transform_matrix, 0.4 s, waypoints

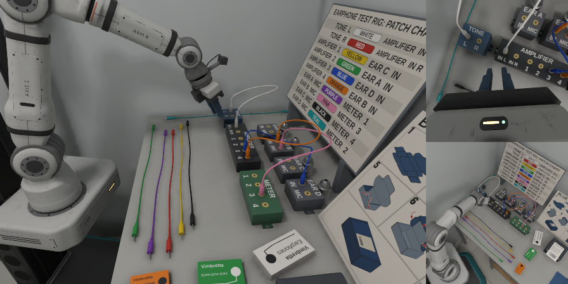R 529 260 901, 32 28 -90, 66 -75 1, 20. Camera 640 -533 1281, -14 84 -53, 99 15 -1
matrix: 0.676 0.662 0.323 0.529 0.601 -0.749 0.279 0.260 0.426 0.006 -0.904 0.901; gripper: 0.020

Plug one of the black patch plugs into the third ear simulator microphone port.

matrix: 0.915 0.385 0.124 0.507 0.382 -0.923 0.047 0.264 0.133 0.005 -0.991 0.903
